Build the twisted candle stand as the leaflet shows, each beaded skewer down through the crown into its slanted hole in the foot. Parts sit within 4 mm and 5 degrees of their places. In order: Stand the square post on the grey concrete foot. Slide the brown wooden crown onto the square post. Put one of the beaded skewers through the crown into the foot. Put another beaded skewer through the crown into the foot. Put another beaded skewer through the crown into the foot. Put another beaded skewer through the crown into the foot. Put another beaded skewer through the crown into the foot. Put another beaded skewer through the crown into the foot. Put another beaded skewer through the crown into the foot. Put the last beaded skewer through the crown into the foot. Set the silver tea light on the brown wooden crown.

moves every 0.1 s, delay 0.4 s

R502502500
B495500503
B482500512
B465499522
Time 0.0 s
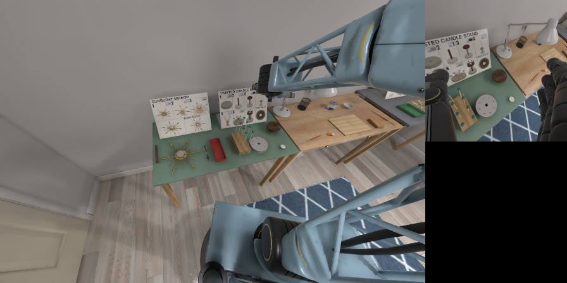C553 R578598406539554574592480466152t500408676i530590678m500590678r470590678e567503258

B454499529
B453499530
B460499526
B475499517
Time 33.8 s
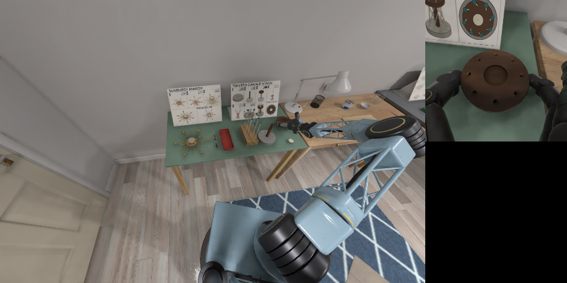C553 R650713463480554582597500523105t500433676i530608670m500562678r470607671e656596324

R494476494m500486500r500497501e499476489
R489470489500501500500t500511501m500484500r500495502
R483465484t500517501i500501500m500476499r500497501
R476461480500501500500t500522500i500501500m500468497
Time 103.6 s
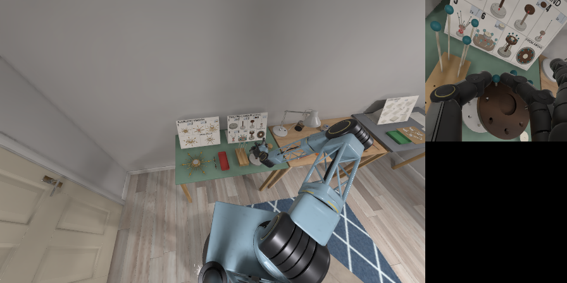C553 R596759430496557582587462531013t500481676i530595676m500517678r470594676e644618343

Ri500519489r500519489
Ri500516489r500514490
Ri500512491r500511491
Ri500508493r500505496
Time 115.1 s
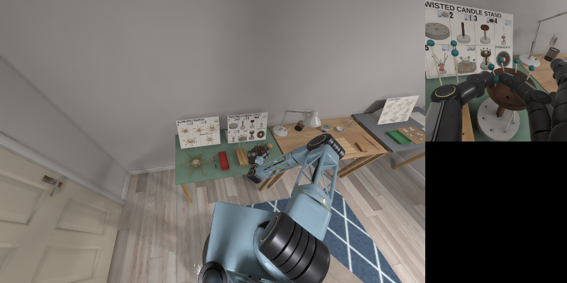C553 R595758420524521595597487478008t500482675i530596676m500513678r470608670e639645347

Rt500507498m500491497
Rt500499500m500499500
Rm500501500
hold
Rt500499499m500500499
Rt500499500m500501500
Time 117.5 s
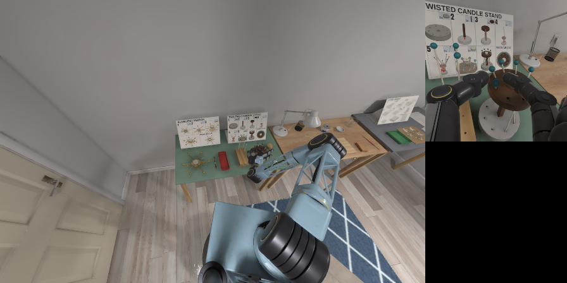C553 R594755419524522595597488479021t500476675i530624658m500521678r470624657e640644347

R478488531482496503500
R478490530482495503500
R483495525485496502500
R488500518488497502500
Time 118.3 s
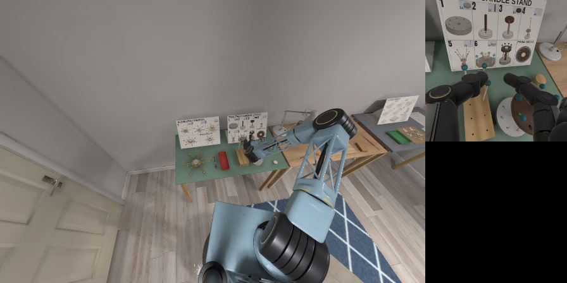C553 R579745435514555583599486492025t500475676i530625657m500523678r470624657e631613353

hold
R501501500
hold
R501503501
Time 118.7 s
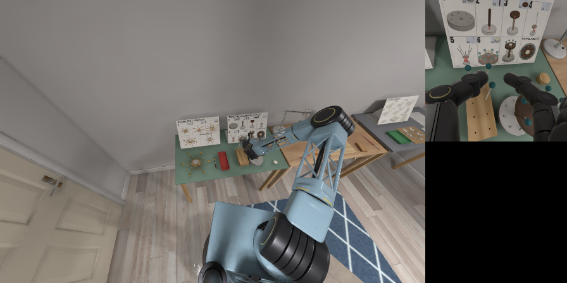C553 R578746437513558580599486494025t500475676i530625657m500523678r470624657e628610354

R501505501
R500510501
R500514501
R500517501
R501517501500499500500e503513500
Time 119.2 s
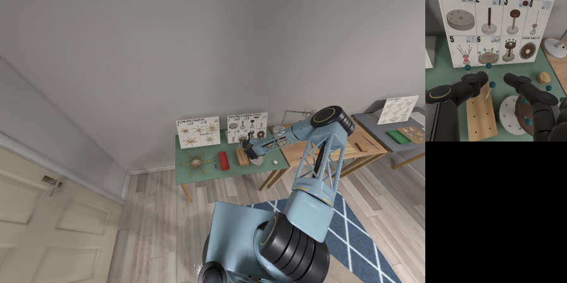C553 R578747437513559580599486494025t500475676i530625657m500523678r470624657e628610355

R501514500m500499500
R501510499t500503499i500499501m500494498
R501506500t500501500i500501500m500498500
Rt500501500i500500501m500498499
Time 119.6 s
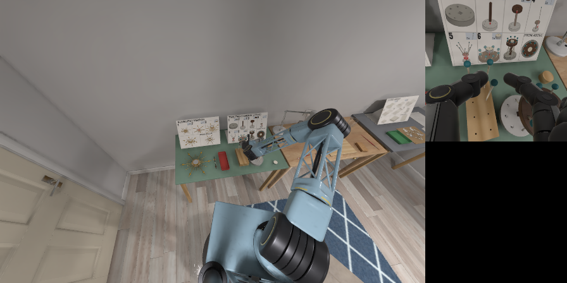C553 R578753437513559580599486494025t500475676i530625657m500523678r470624657e628616355

Rt500505499i500496503m500493498r500497502
Rt500502501i500499500m500500501r500500499
Rt500503501i500502498m500498502r500501499
R500501500t500503501i500503498m500498502
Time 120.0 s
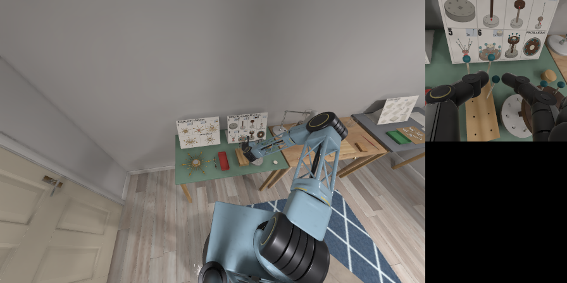C553 R578756437512559580599486495021t500476675i530625657m500520677r470624657e628619355

Rt500505500m500495500
Rt500505500m500494500
Rt500501500m500497499
Rt500505498i500498502m500490496r500497502
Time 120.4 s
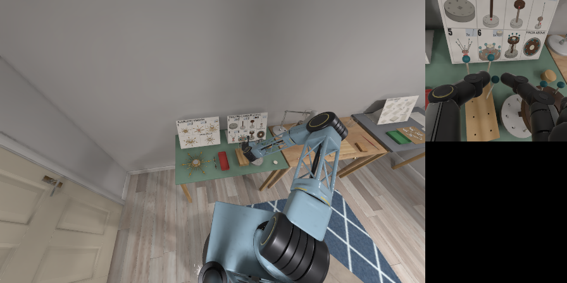C553 R578755437512559580599486495016t500479676i530624657m500517678r470624657e628619355

Rt500510496i500494505m500483492r500493506
Rt500513494i500491508m500479490r500492506
Ri500492506r500492506
Rt500514495i500492506r500492506
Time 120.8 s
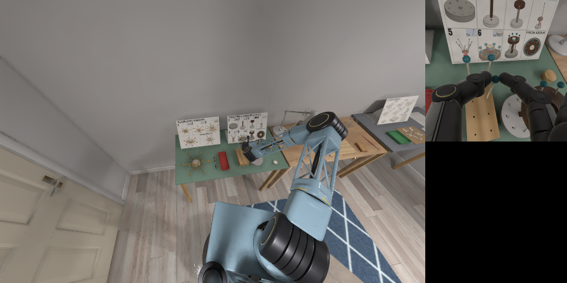C553 R578755437512559580599486495010t500481676i530625657m500514679r470624658e628619356

Rt500513495i500492506r500492505
Ri500492505r500492505
Ri500492505r500492505
Rt500507498i500499501m500489496r500499501
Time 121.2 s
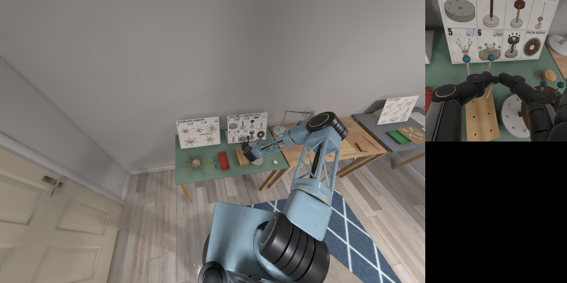C553 R578755437512559580599486495007t500482675i530614665m500513678r470614665e628619356

Rt500501500i500506497m500499500r500505497
Rt500499500m500501500
hold
Rt500499499i500503498m500500499r500501499
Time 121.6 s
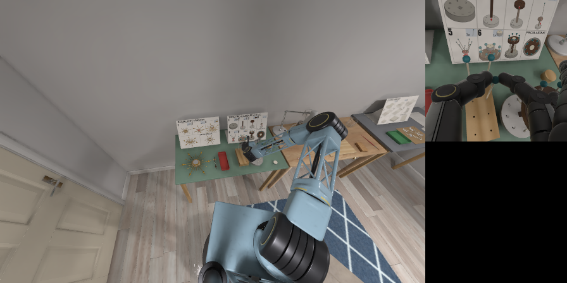C553 R578755437512559580599486495008t500482676i530607671m500513678r470606671e628619356

Rt500499499m500500499
Rt500495500m500505500r500501499
Rt500492500i500505496m500509500r500507495
Rt500494500i500505496r500509494
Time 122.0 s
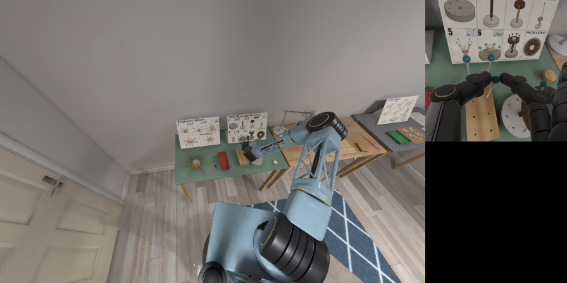C553 R578755437512559580599486495011t500481676i530610669m500515678r470611667e628619356

Rt500498500i500505496m500504500r500509494
Ri500505496r500507494
Ri500505496
Ri500505496r500502498
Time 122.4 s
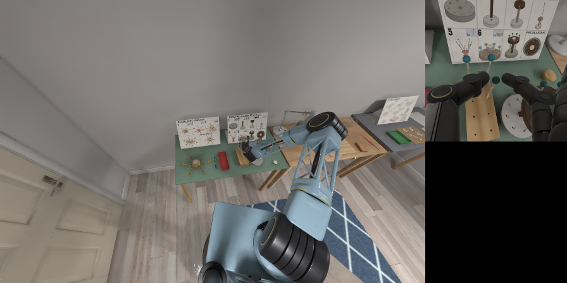C553 R578755437512559580599486495025t500474676i530614666m500522678r470617663e628619356

Ri500505496r500505496
Ri500505495r500505496
Ri500504496
Ri500505496r500501499
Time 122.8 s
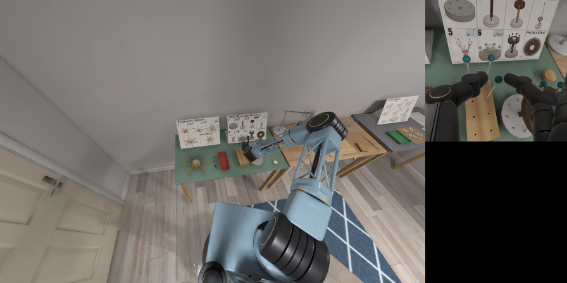C553 R578755437512559580599486495026t500474676i530619662m500523678r470620661e628619356

R501502500t500501500i500504496m500498500
R503503499500501500500m500497499
R505503499t500505499i500498502m500492498r500499501
R504503499t500502500i500501499m500498500r500502498
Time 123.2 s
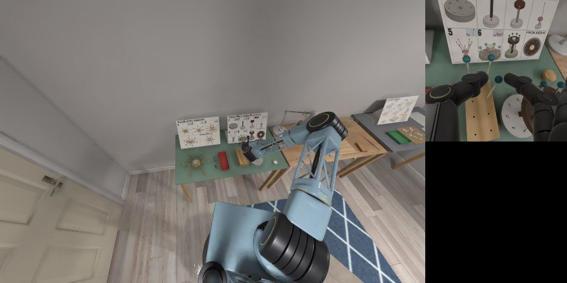C553 R578755437512559580599486495026t500475676i530621660m500523678r470623658e628619356

Rt500504500m500497501
Rt500503500m500498501
Rt500504500m500496500
Rt500504500m500495500
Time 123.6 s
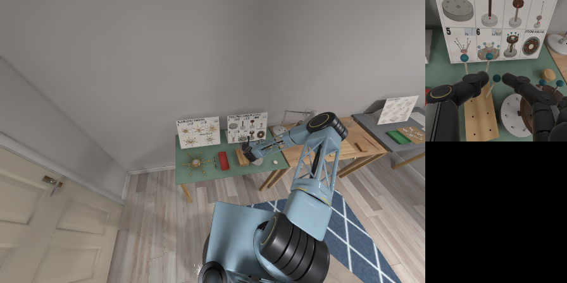C553 R579756437513559580599486494018t500477675i530624658m500519677r470623659e629620355

R501501500m500496500
Rt500499500m500499499
Rt500504498i500503497m500492496r500501499
Rt500509496i500499501m500485493r500497503
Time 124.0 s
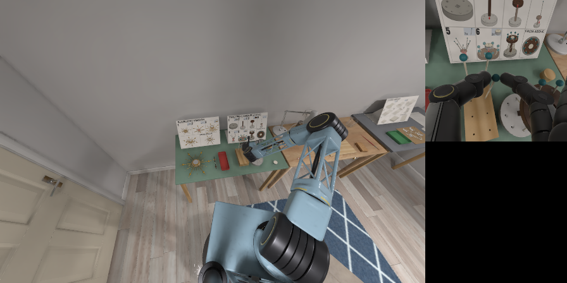C553 R579756437513559580599486494012t500480675i530620661m500516678r470622659e629620355

Rt500513495i500495504m500481492r500493506
Ri500493505m500483493r500491507
Ri500493505r500491507
Rt500511496i500493505r500493505
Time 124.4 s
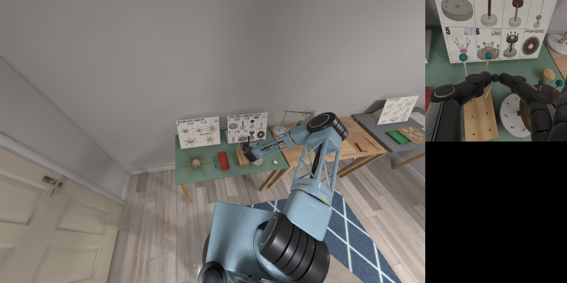C553 R579756437513559580599486494009t500481675i530619662m500514677r470622660e629620355

Ri500492505r500495503
hold
R500498500r500496502
R500493500i500496502r500494503
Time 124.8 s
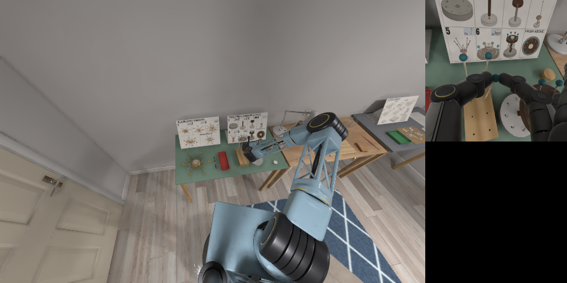C553 R579756437513559580599486494007t500483675i530611668m500513677r470611668e629620355

R501484500i500495502r500493504
R501473501i500495502r500493504
R501463501i500495502r500494503
R500456500i500495502
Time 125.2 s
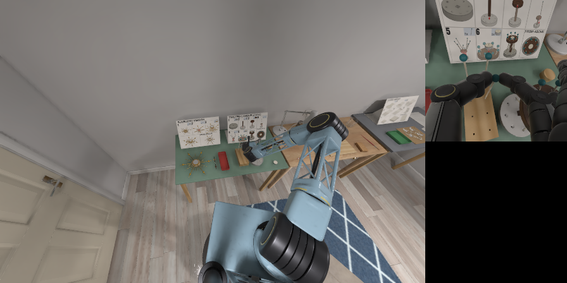C553 R579755437513559580599486494007t500483675i530604672m500513677r470606671e629619355

R500451500
R500448500r500498501
R500446501
R500446500
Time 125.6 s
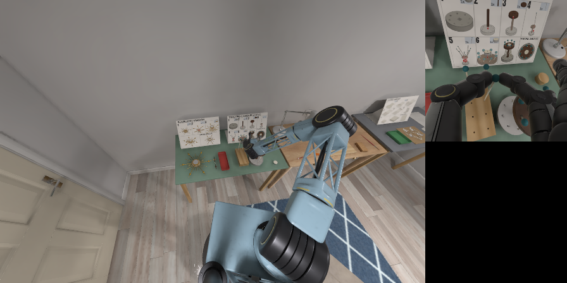C553 R579743437513559580599486494007t500483675i530598675m500513677r470598675e629610354

R504450495501500500500e498451477
R508459488503501501500e505463475
R515471476506504502500e515478475
R520484466508505503500e524494476
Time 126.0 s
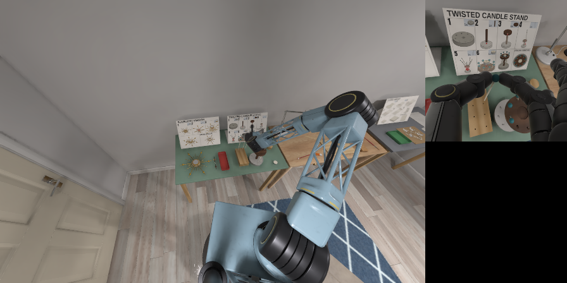C553 R579719437513559580599486494007t500483675i530595676m500513677r470596676e627584347

R524494457510506504500e533508476
R527499452512507504500e538519476
R528501450513508504500e538525477
R528501450514508504500
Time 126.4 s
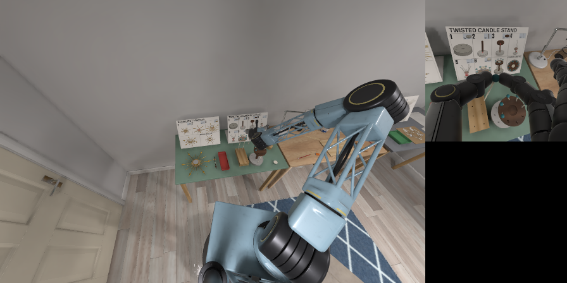C553 R583705430515555582599488490007t500483675i530595676m500513677r470596676e630575340

R527502450514507505500
R527502451513507505500
R525504456512507504500
R521508465511506503500
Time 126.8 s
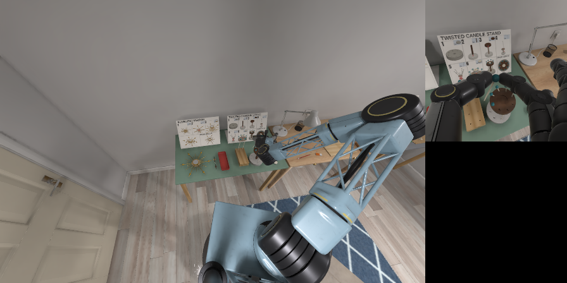C553 R595703409521541589598497478007t500483675i530595676m500513677r470596676e647583328

R514515478508505502500
R508520492505503501500
R502523503
R500524508
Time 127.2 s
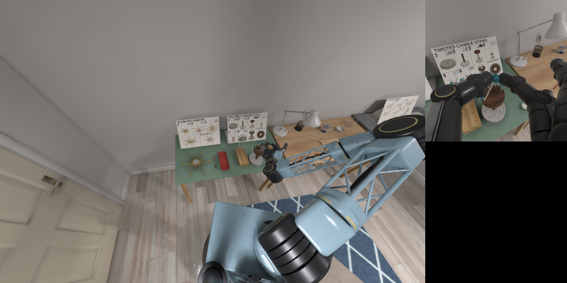C553 R604703393526530592595507471007t500483675i530595676m500513677r470596676e657592321

R499520508
R500515506
R500509503
hold
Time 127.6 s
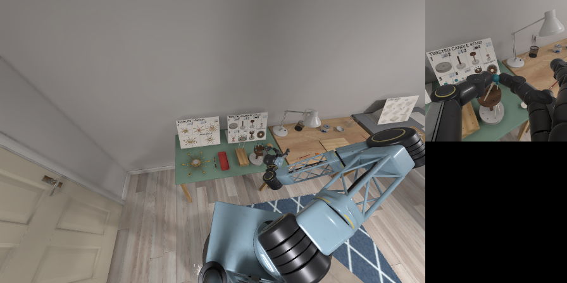C553 R607710390529525593594510468007t500483675i530595676m500513677r470596676e662604320

hold
hold
R501502501500501500500
R502503502499501499500
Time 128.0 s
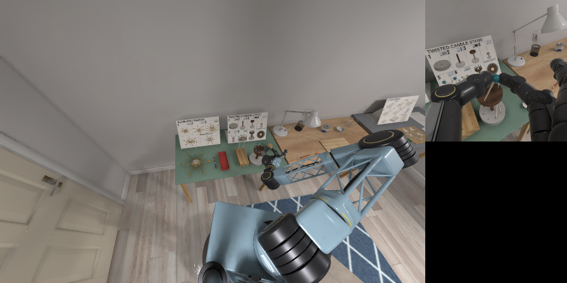C553 R606715393529525593594510468007t500483675i530595676m500513677r470596676e661611323

R502504503499501498500
R502505504499501497500
R501505503
R500504502
hold
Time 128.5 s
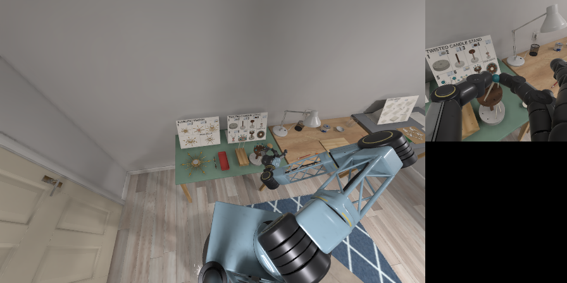C553 R607716393530525592594509467007t500483675i530595676m500513677r470596676e661611323

R501502500
hold
hold
hold
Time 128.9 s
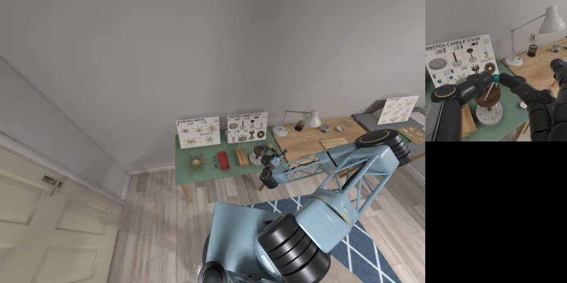C553 R607717394531525592594506466007t500483675i530595676m500513677r470596676e660612325

R500503500
R499506501
R499508502
R499508502
R499508503
R499510505
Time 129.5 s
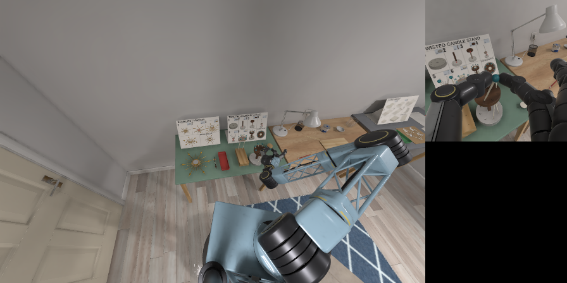C553 R607717394531525592594506466007t500483675i530595676m500513677r470596676e660612325

R499516509
R498524512499500500500
R497532514
R497536516
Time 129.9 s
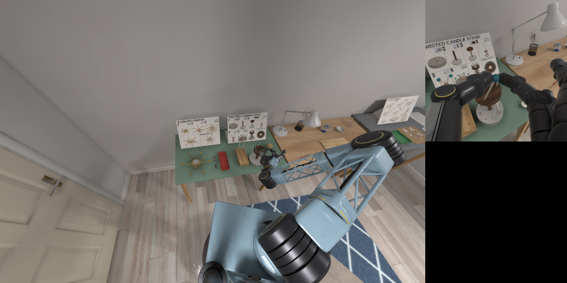C553 R606721395531525592594506466007t500483675i530595676m500513677r470596676e659616327

R497538516
R497538516
R497539516
R497538516
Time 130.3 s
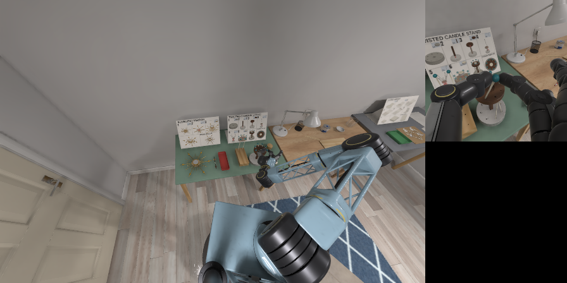C553 R605732401531525592594506466007t500483675i530595676m500513677r470596676e657626331

R497533514
R498526511
R499515506
hold
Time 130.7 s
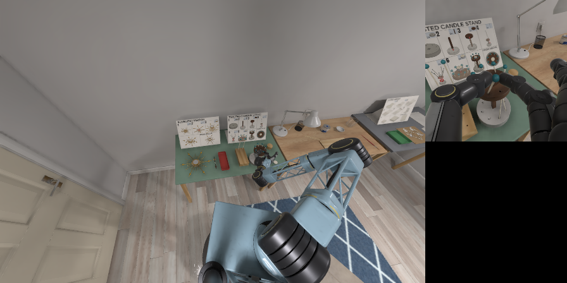C553 R603747407531525592594506466007t500483675i530595676m500513677r470596676e653640335

hold
hold
hold
R500503501
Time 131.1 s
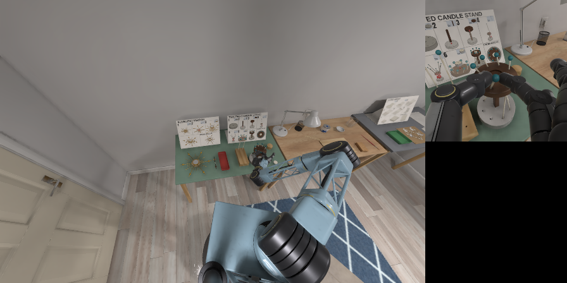C553 R603754410531525592594506466007t500483675i530595676m500513677r470596676e650645337

R500505501
R500506502
R500506502
R500506503
R500506503
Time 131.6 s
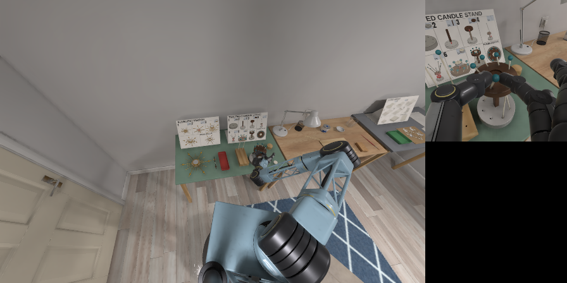C553 R603754410531525591594506466007t500483675i530595676m500513677r470596676e650645337

R501506503
R500507502
R500507502
R500507502
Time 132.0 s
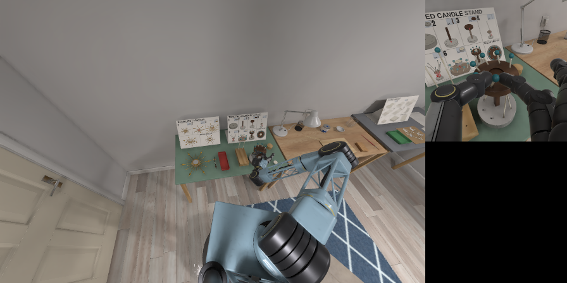C553 R602756411531525591594506466007t500483675i530595676m500513677r470596676e650647337

R500505502
hold
hold
hold
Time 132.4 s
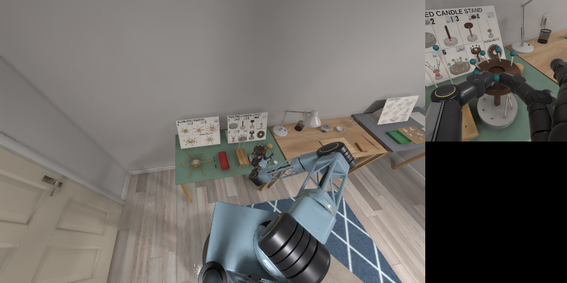C553 R602758412531525591594506466007t500483675i530595676m500513677r470596676e649649338

Rt500506498m500492497
Rt500501500m500499500
Rt500499500m500501500
hold
Rt500499499m500500499
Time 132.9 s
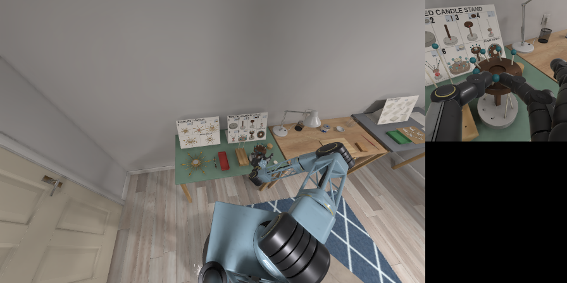C553 R602759413531525591594506466007t500483675i530595676m500513677r470596676e649649338

Rt500499499m500500499
Rt500497500m500502500
Rt500497500m500503500
Ri500502499r500502499
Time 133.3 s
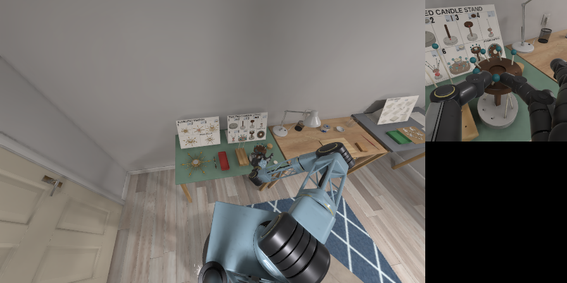C553 R602759413531526591594506466011t500481675i530595676m500516677r470596676e649649338

Ri500514492m500503500r500515492
Rt500499501i500520489m500502501r500517490
Ri500518489m500502501r500516490
Rt500499501i500513491r500513490
Ri500511492m500501500r500512491
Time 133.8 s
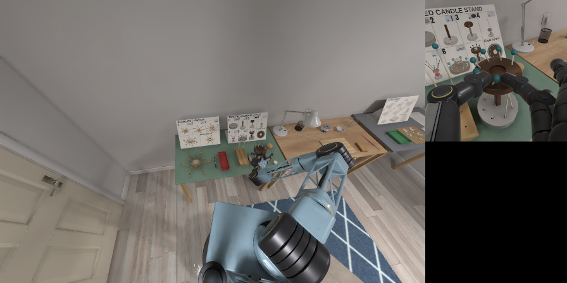C553 R602759413531526591594506466017t500478675i530596675m500518677r470597676e649649338

Ri500508494r500509493
Ri500505496
R501498498
R501494497r500501499
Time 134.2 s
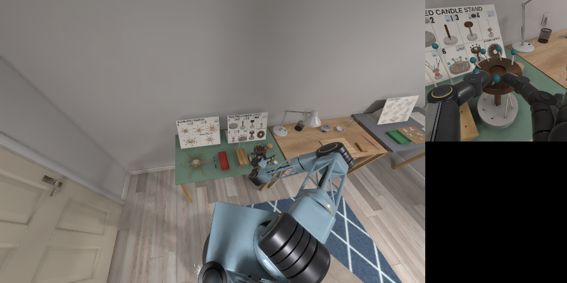C553 R602759413531526591594506466020t500477676i530616664m500520678r470615665e649649338

R501488495499499500500
R499483496t500498500m500502500
R493481502498498500500
R485483511496496500500
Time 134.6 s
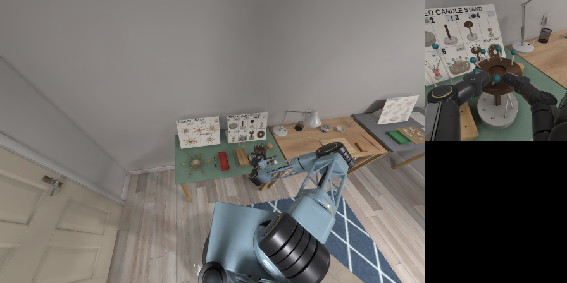C553 R602759412531526591594506466021t500477676i530625657m500521678r470624658e649648337

R476486523494493500500
R469490531493491500500
R465492537492491501500
R464493538491491500500
